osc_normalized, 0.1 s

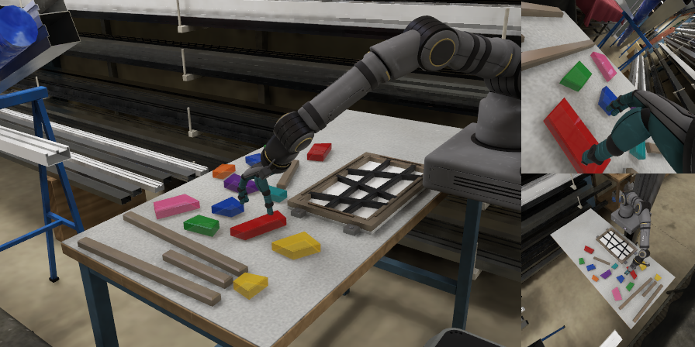R 445 440 52, 0 -1 -100, 100 -9 0, 71, tips 13 -2 105, 17 81 105, 4 81 105. Base. Camera -250 1233 575, 60 -70 -39, -77 -64 -4

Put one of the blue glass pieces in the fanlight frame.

[0.000, 0.000, 0.000, 0.000, 0.000, 0.000, -0.77, 0.000, 0.000, 0.000, 0.000, 0.000, 0.000, 0.000, 0.000, 0.000, 0.145, -0.011, 0.002]
